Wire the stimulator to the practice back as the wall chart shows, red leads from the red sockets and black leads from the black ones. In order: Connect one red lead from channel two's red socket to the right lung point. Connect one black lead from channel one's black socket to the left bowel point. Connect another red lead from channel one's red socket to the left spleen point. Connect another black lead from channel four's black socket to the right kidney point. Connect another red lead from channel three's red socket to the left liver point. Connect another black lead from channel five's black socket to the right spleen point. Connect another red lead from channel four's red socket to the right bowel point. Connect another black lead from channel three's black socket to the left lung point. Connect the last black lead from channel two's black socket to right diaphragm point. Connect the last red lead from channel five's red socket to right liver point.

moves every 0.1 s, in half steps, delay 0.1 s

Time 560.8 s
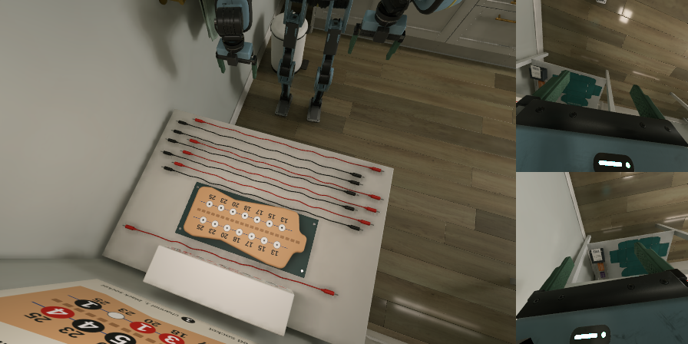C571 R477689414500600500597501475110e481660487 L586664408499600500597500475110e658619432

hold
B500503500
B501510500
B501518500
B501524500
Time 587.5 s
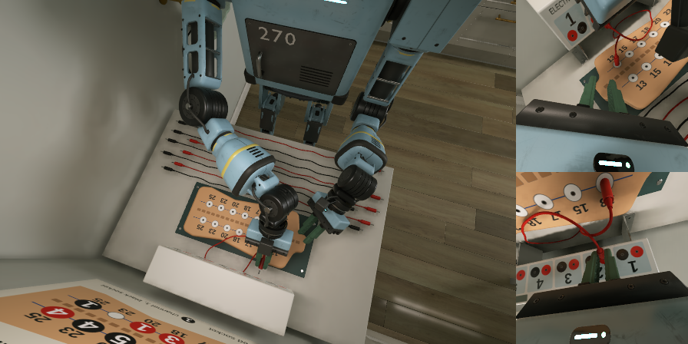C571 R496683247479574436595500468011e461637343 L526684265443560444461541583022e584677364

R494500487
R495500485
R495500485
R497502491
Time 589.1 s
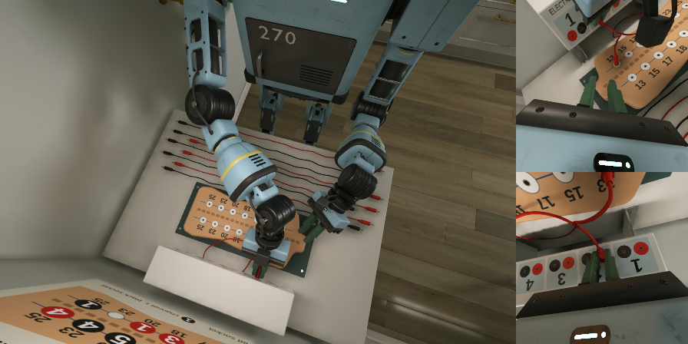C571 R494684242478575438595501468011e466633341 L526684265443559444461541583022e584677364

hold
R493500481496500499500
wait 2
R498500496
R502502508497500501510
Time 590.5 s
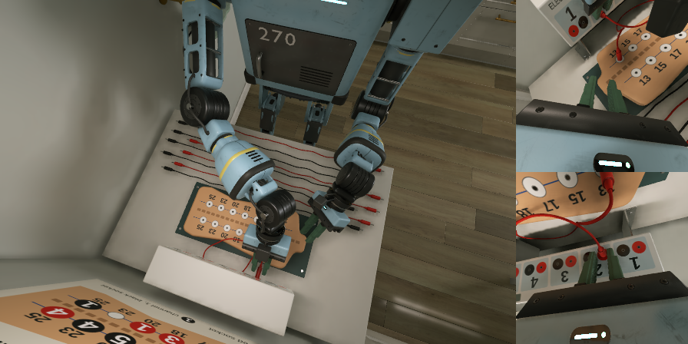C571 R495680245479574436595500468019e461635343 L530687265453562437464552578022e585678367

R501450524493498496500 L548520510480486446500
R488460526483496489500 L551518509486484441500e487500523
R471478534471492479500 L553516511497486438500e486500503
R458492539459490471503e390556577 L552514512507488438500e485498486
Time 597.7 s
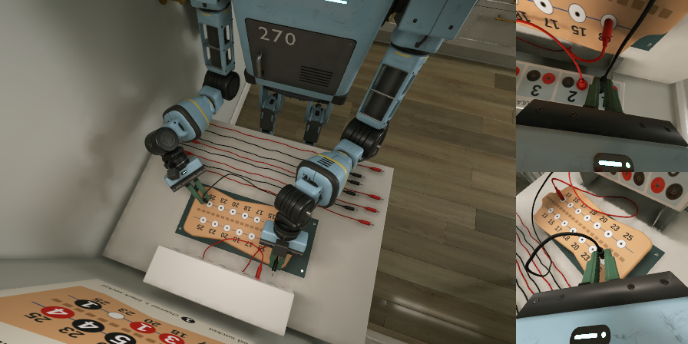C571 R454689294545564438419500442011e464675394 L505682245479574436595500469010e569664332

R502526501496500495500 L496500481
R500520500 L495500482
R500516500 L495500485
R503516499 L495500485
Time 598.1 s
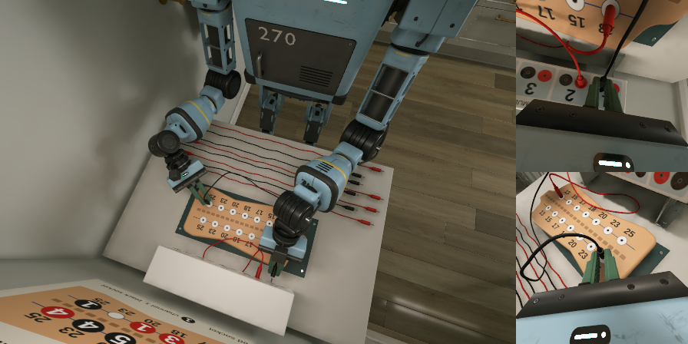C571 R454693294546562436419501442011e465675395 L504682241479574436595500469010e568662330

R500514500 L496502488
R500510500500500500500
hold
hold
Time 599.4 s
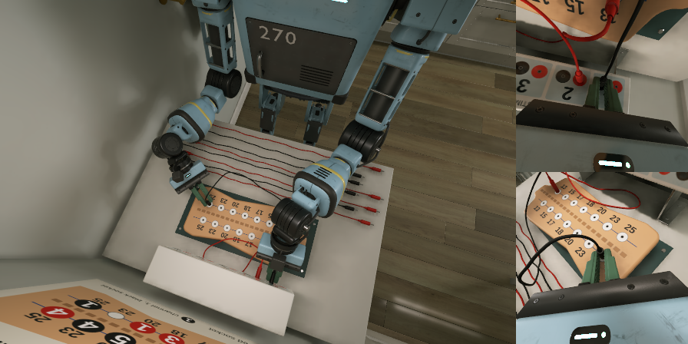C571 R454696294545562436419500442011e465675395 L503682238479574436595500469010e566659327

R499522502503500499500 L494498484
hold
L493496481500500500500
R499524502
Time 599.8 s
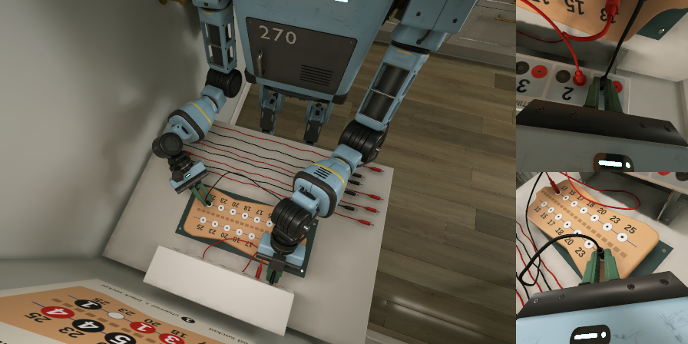C571 R454696294546561435418500442011e465675396 L503682238479575437595500469010e565659327

hold
hold
R499510502 L497498493
R500498500506500502510 L499500504494500501510
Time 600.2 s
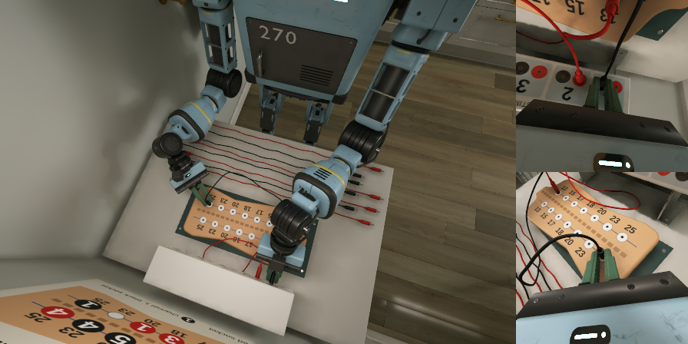C571 R454696294546561436418500442011e466675396 L503682238479575438595500469010e565659327

R500494500504500501509 L501500506496500502509
L501498506
hold
R500500500
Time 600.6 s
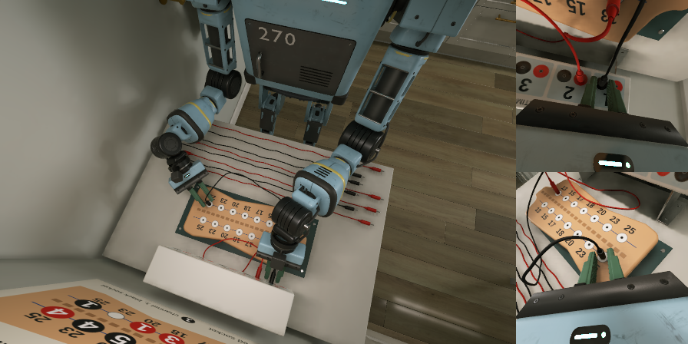C571 R454695294545563437418501442020e465675395 L503682238479574436595501469019e566660328

R497494505 L501496506
R493484510 L504484512
R489468517 L507466519
R486452522500498500500 L512454522
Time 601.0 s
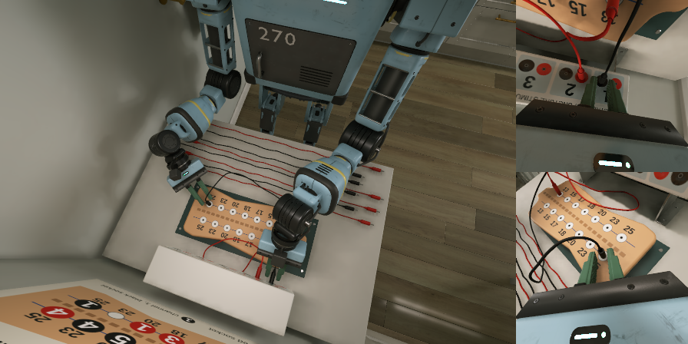C571 R453691296545563437418501442020e465675396 L504678241479574436595501469019e567661329

R484446521501498503500 L524456525501490498500
R484448518500496507500 L544470528501478498500
R480466523499488521500 L573496535500462500500
R475490531497480534505 L599522543500446500500
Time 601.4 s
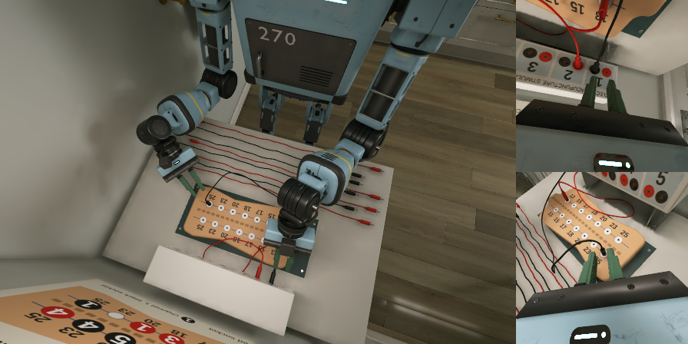C571 R449681301543566438421494438020e460675396 L514671247489574434599501485019e569664333

R469510537496476547500 L613536547500436500500
R465520539496474557500 L618540550500434500500
R465526539498474561500 L617544552501432498500
R466526538501476560500 L617546552501432498500e517520547
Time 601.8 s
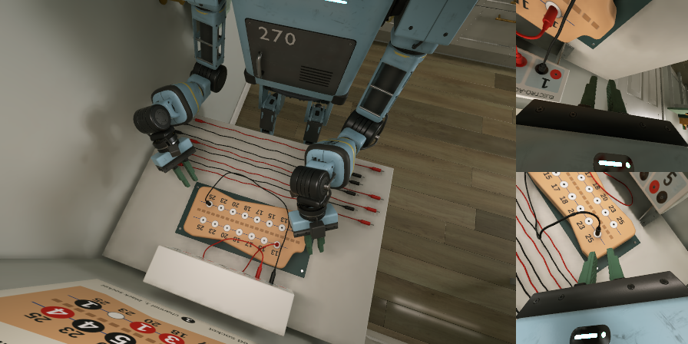C571 R442684309524578443443464426022e450675406 L539680258521575437594501533019e573671346

R469528537503480562500 L614548553499432497500e518518543
R470528535507482562500 L611552553499432497500e513514542
R471528534512484563500 L610556555501434498500e498512547
R471524534515488562500 L604554553501436498500e483508548
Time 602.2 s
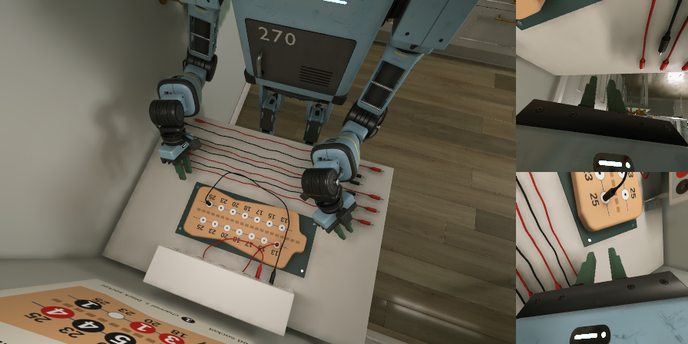C571 R435690317493585448477448418025e443674416 L564690270549574455567501575019e576675356

R472528536523492560500 L585550548501446498500e485506538
R471524534529496557500 L563536536500460500500
R469522533537498553500 L537520520500476500500
R469520533542500549500 L515508507501490498500
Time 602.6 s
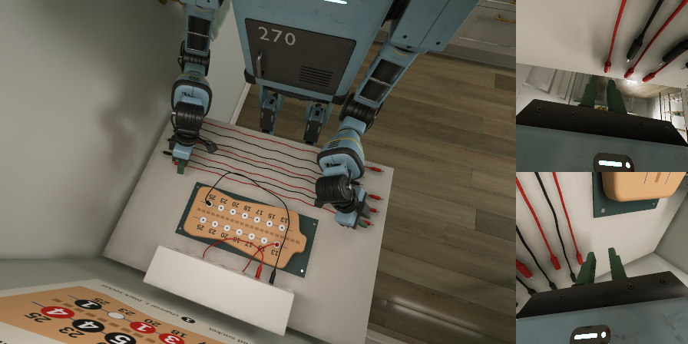C571 R428696325457584466501463407025e439673416 L578698278561574473540501592019e574676362

R469518533547502542500 L502504501
R471514529545502534500e485492457
R480510520535502523500e487492465
R487506513525502514500
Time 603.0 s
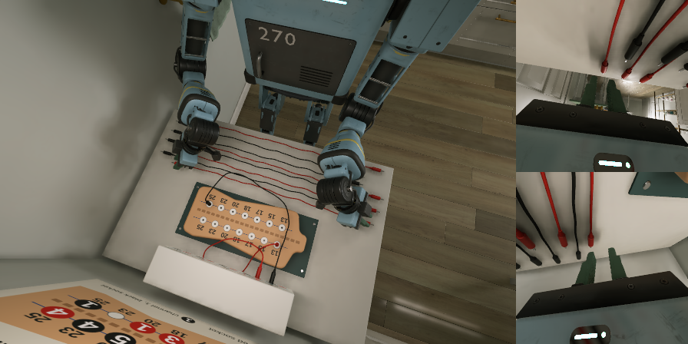C571 R422699331435576492507494400025e436671408 L579699278562574474539500592019e574676362

hold
hold
R502500501500500500500
hold
R500504500 L500502500
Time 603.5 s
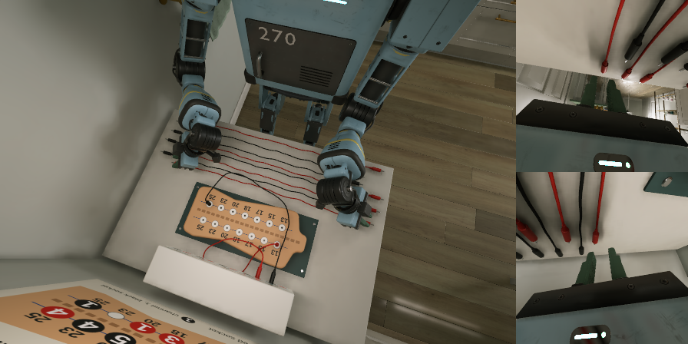C571 R422699331433574496506500400025e436671406 L579699278562574474539500592019e574676362

R501514503 L502512501
R502524504 L504522501
R502532504 L503530499
R501536503 L503532499
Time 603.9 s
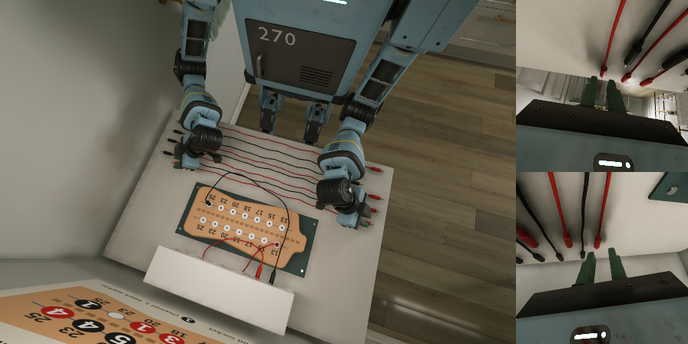C571 R422704332433574496506500400025e437672408 L579703278562574474539500592019e575676363

R501530503 L503526499
R502518501 L501516498
hold
R500502500 L500502500
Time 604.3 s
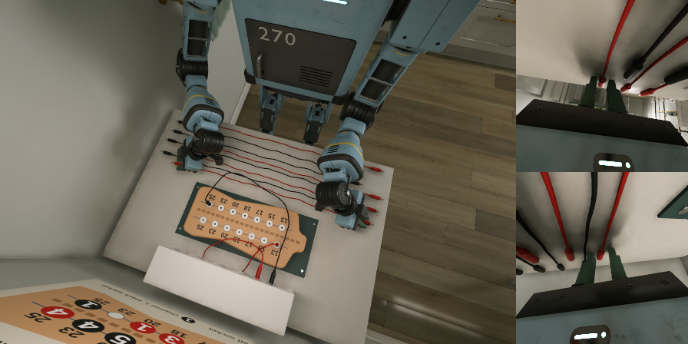C571 R422708332433574496506500400025e438672409 L580707278562574474539500592019e575676363

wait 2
R497500501
R494498501
R492500502
R493502500
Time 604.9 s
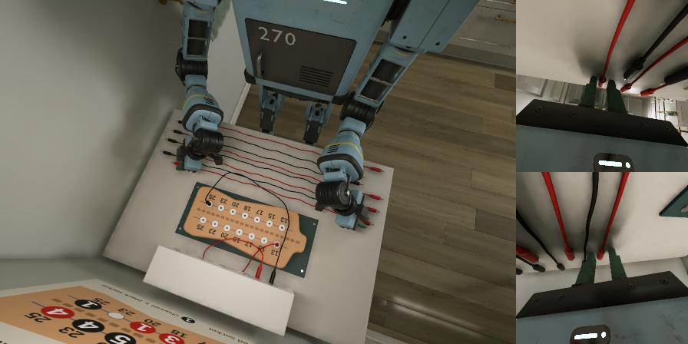C571 R421708333433574496506500400025e438672409 L580707278562574474539500592019e575676363

hold
R497504501
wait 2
R497504501500500500476 L500502500502500501481
hold
L500502500500500500500
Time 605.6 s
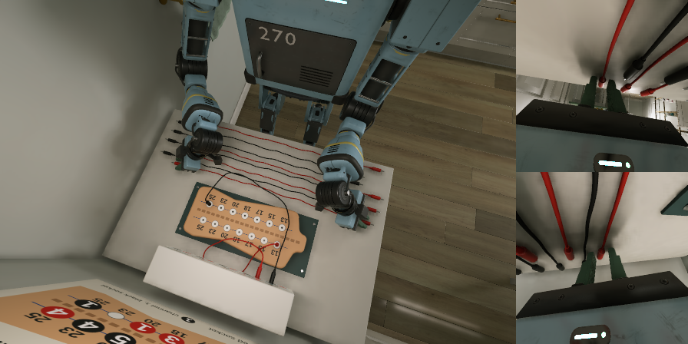C571 R421708333433574496506500400013e437672410 L579707278561575474539500592013e575676363

hold
R497500498 L500498500
R498494499 L500492500
R503482492495498497500 L490478493500506500500
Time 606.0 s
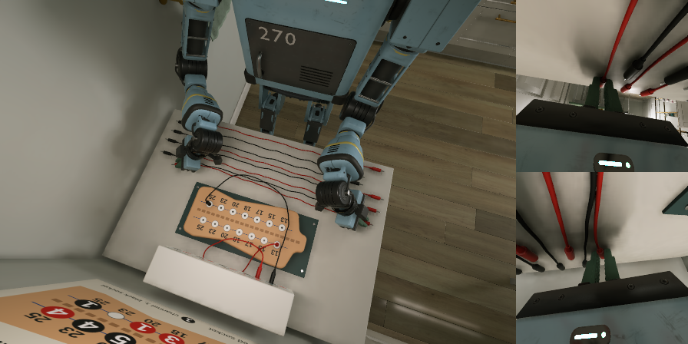C571 R421708333433574496506500400011e437672409 L580707278561574474539500592010e575676363

R515470481485498490500 L472460484500520500500
R530466469472496481500e500500507 L450452474499534502500
R543466456458494473500e505502518 L429448463499550502500
R549466446451494466500e515506521 L413446458500560500500e508496477
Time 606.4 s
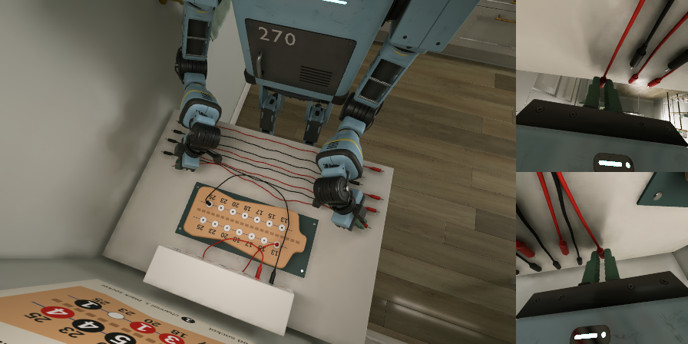C571 R425701328442579482508483402011e438672411 L571698274555575462556501583010e575676361

R555462445451494458500e517508521 L408448454500564500500e508496469
R557460449456494454500e520508518 L405452455500564500500e506494466
R557456453461496451500e521508511 L402452456500566500500
R559452457466498447500e524508499 L402454456500566500500
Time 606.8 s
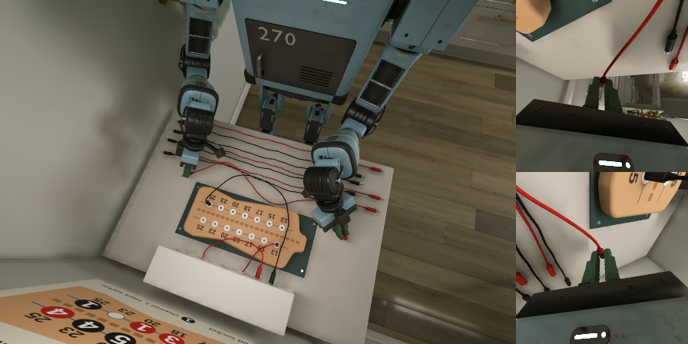C571 R438692316470582451500449414011e442674414 L551686264531574441589500546010e576674353

R559452460473500442500e528508487 L403460458502564501500
R562452459483502439500e531508470 L400464459501564503500
R562452459490504439500 L400466459499564502500
R561460458498506437500 L411478461500558500500
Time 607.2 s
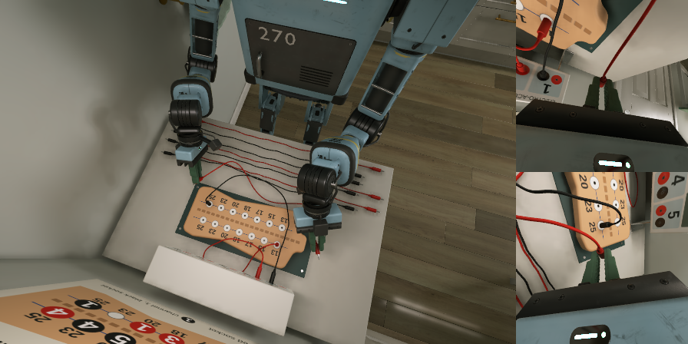C571 R451681307505578437473441424011e449675408 L529677255499574433600500499010e575670342

R559464457505508437500 L428494460502546501500
R559470453514512438500 L447516461501530503500
R559476450522514440500 L468534460501514503500
R554486449525514447500 L484536466
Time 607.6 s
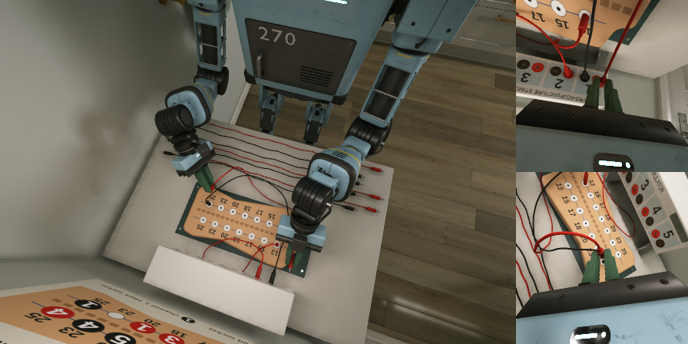C571 R464674297537572441444466425011e460674392 L514677246479574436595500469010e573666334

R547498454524514456500 L493526478500500500500
R535518465519512467500 L497512491
R518542480512508482500 L501506498
R507558493505504492500
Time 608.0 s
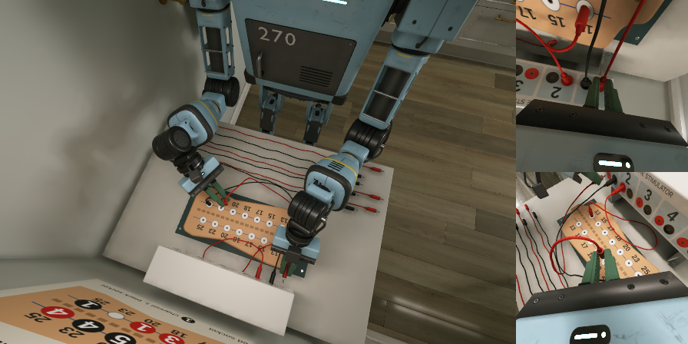C571 R473676288553567448431498428011e467671383 L512682242479574436595500468010e572665333

R503564499
R500556500 L500500500
R498540499
R497522501
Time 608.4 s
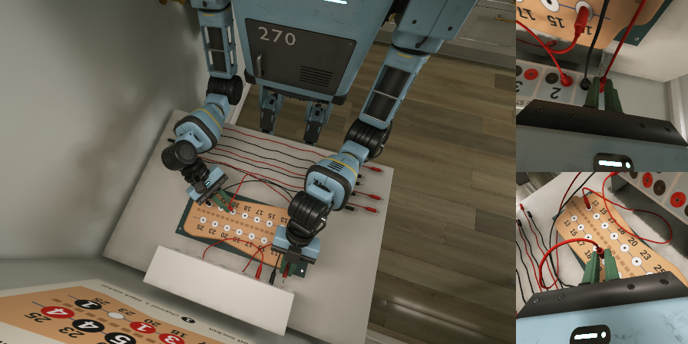C571 R474688287554567449430501428011e468673386 L513682242479574436595500469010e572665333

R499508502
L500500500
hold
hold
hold
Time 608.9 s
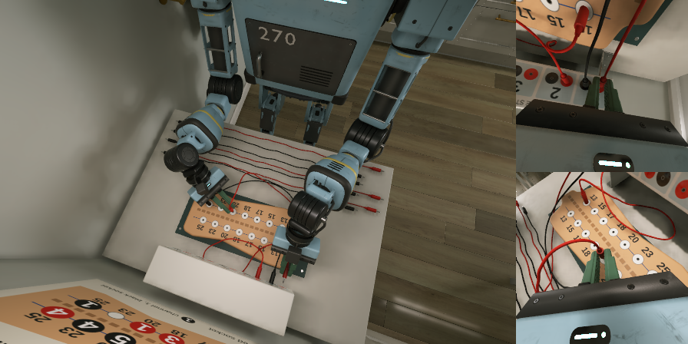C571 R474690288553567448430500428011e468673387 L513682242479574436595500469010e572665333

R497504501498500499500 L498500496503500499500
R497506501498500496500 L497498493506500499500
R497512501 L497498491506500499500
R500514500 L496500488
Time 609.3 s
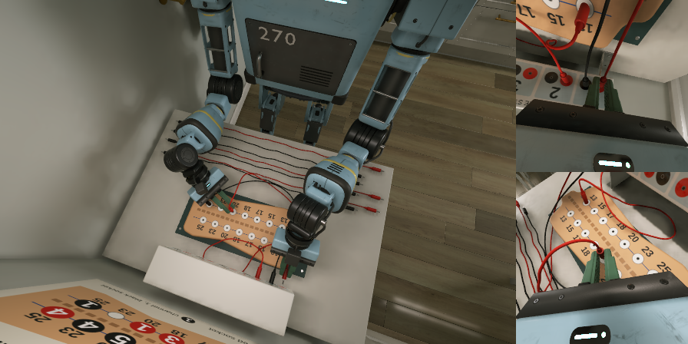C571 R473691288555566448430501428011e468673387 L512682240479576439595500469010e571663331

R502516501 L495502485
R502516501 L495502485
R500510500 L497500491
hold
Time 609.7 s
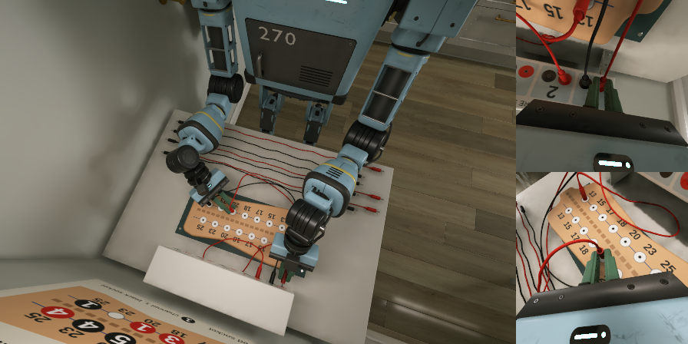C571 R473694288555565447430500428011e468673388 L511682238479577439595501469010e569662329

hold
hold
R500508500 L497500491
R497516501 L494500484
R497520501502500501500 L493498481
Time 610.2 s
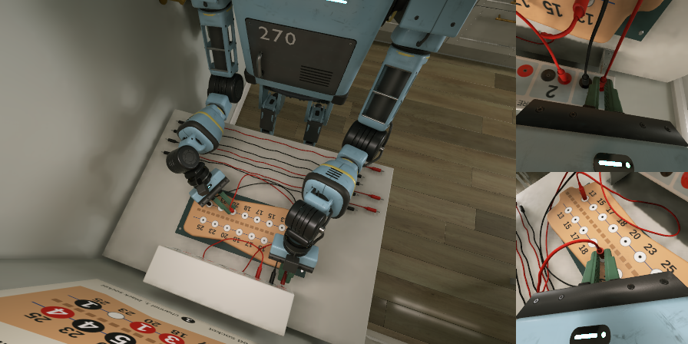C571 R473695288555565447430500428011e468673388 L511682237480577439595500469010e569661328

R497520501505500503500 L493498481497502501500
R499522502507500504500 L493498481494502501500
R499522502507500504500 L493498481493500503500
R498522503 L493498481
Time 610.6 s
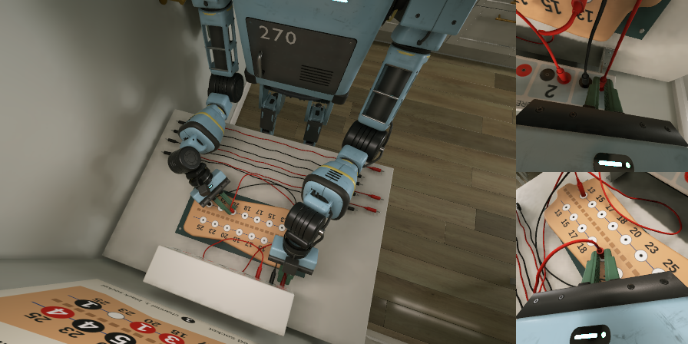C571 R474696288554566447430500429011e468673388 L511682236479577439595500468010e568660328

R496522502 L494496484497500501500
R496524502504500501500
R496524502503500499500 L494496484499500502500
L493496481
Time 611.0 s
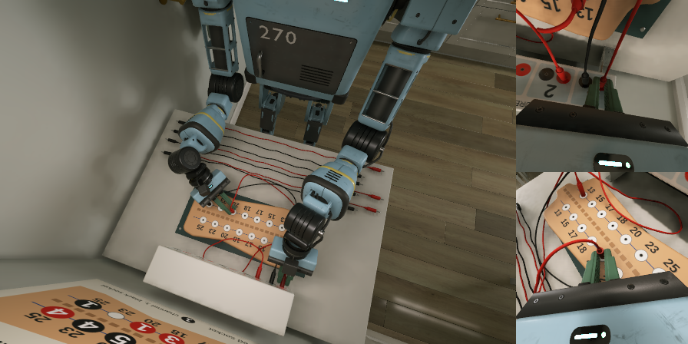C571 R474696288554565446430500429011e468673388 L511682236480577440595500468010e568660327

hold
hold
R499512502 L498498496
R499500502507500504510 L501500506494500501510
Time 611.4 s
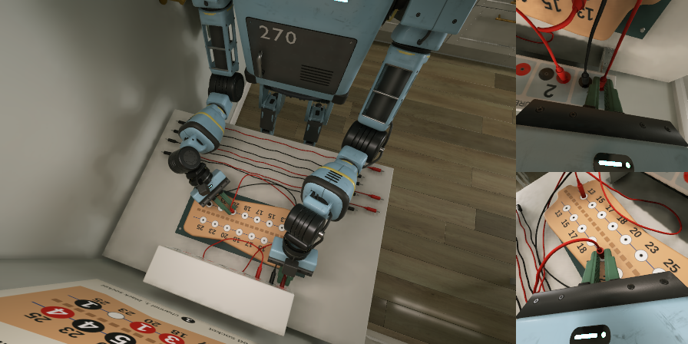C571 R474696288555564446430500429011e468673389 L511682236480577440595501469010e568660327

R499498502505500503509 L502500508497500501509
L502498508
hold
R498498499
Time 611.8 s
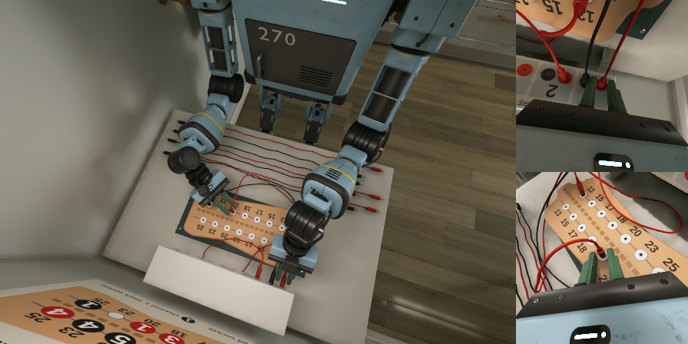C571 R473696288554566448430500429020e468673388 L511682237479576439595500468019e569661329

R494494501 L502494504
R490484508 L502482511
R486464515 L505464518
R482450520 L508452524
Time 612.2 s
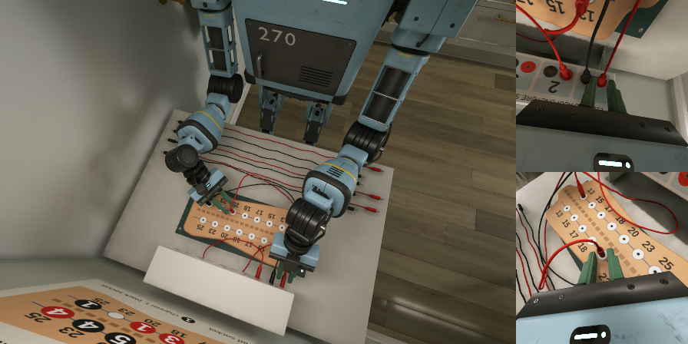C571 R471691289553566448430500429020e467673388 L512677239479576439595500468019e569662329

R482444520499498502500 L513456532505492496500
R480450520496498507500 L517472540511480490500
R465468532487498523500 L525496557515466481500
R451492547480496537500 L537520572518452476500
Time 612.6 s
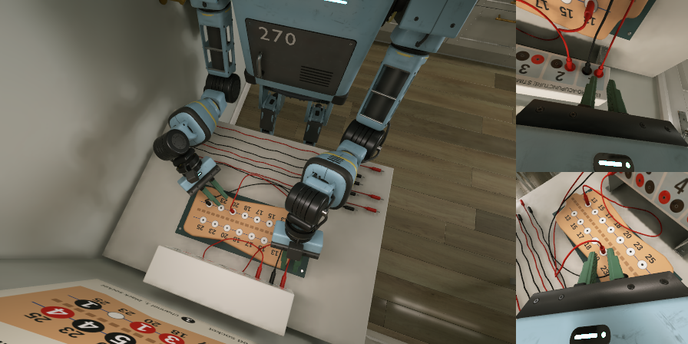C571 R466681295548568445431491428020e464674391 L516671248494581442598495482019e566662331

R441512557477496550500 L550534580512444474500
R435524560481498559500 L560540580503440473500
R436530558487502563500 L571546577493438478500
R438530555495504566500 L580548571481438485500e507536574
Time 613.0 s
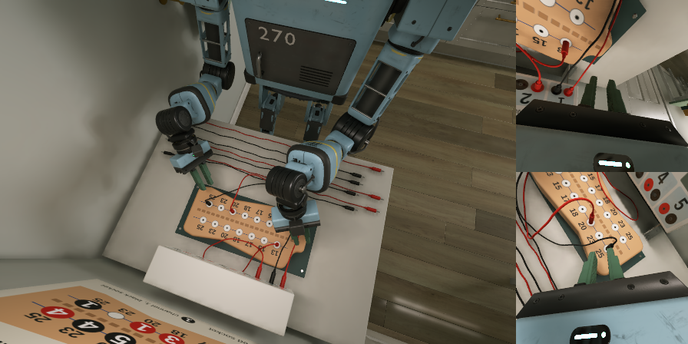C571 R452685307518574435444454431020e459677411 L528680266531581450594479525019e563667341

R439530553505506565500 L589550565473438490500e519538581
R438530551515506565500 L593550563469440496500e536534573
R440528549525508561500 L599552560471442505500e553530565
R441528550532508557500 L603552558476442511500e551524564
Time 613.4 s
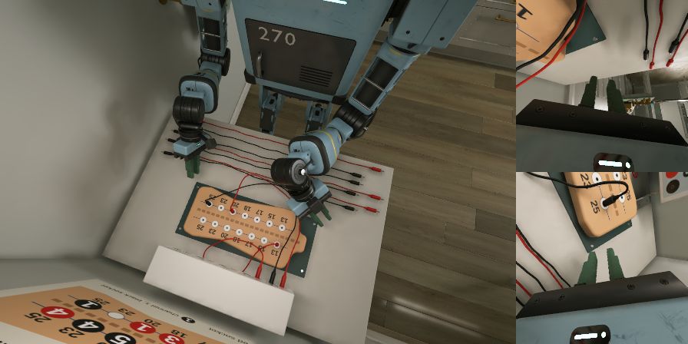C571 R439692319478579443468439428020e456677422 L549691280555570455572488568019e571674357

R440526552540508552500 L597546553486448515500e542516556
R437524552546508547500 L579538547494458517500e539510542
R435522556553504539500 L551524531497472512500e524506525
R437520557558502533500 L525512514501486506500
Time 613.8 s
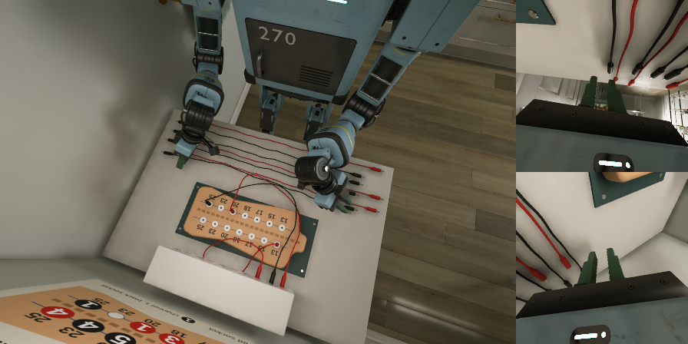C571 R425697331447580472485458411020e449676420 L566699289559574467548501588019e579677367

R438516555557500525500 L507506504
R443512551556498517500
R458508539543498511500e464488482 L500500500
R476504522527498506500
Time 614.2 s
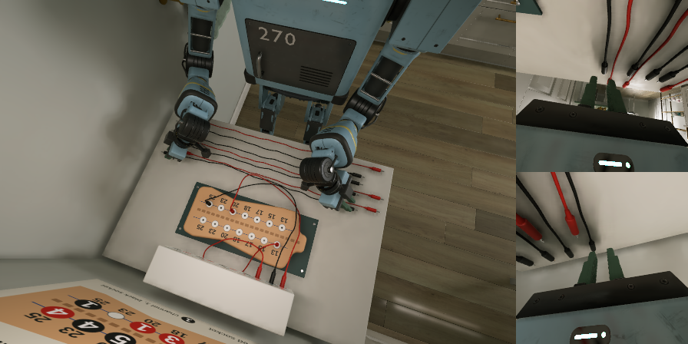C571 R413700341434575502490494401020e441673415 L567699290559574469546500589019e579677367

R488502511513500502500
hold
R500500500500500500500
hold
R500502500 L500502500
R499510502 L501508498
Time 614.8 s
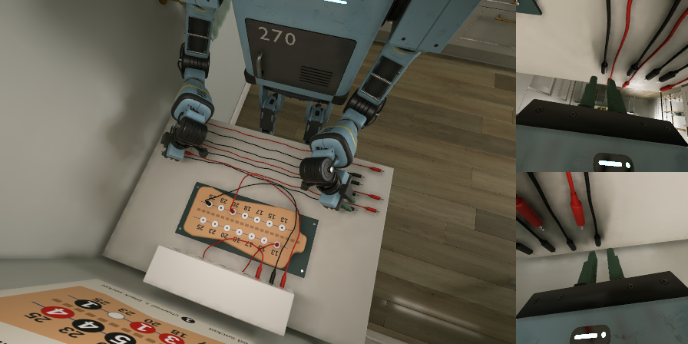C571 R411700343434575506490500400020e440673415 L567699290559574469546500589019e579677367

R496518502 L505518496e492500509
R494526501 L506526494
R493530503 L503530495
R496528502 L502522494
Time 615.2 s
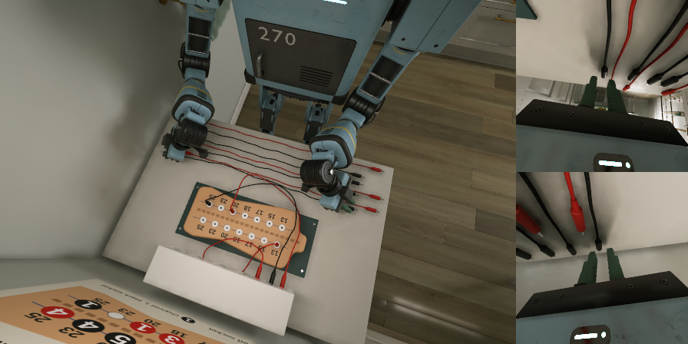C571 R410705343434575506490500400020e440673416 L568704289559574469546500589019e578677369

R499520502 L499512494
R500510500 L496508495
R500506500 L497508498
R500504500500498500500 L498506499
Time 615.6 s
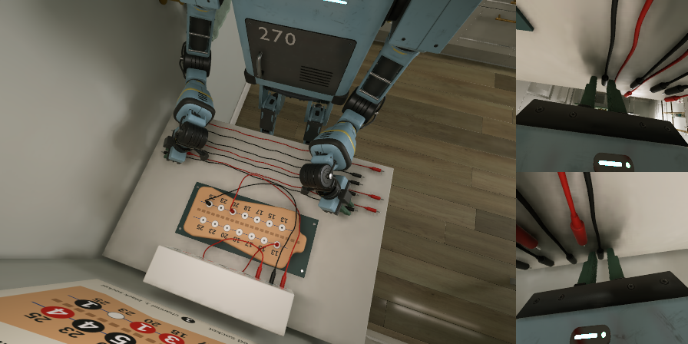C571 R410708343433574506490500400020e441673416 L568707288559574469546500589019e578677368

L498506499
L498506499500500500503
L498506499500500500503
hold
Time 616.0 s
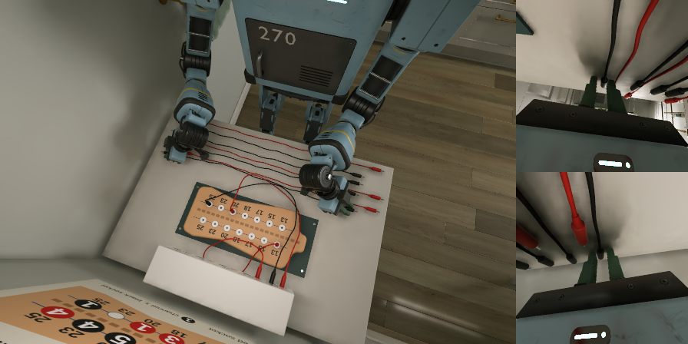C571 R410708343433574506491500400019e441673417 L568707288560574469545500589021e578677368

R501506498500500500503
hold
hold
hold
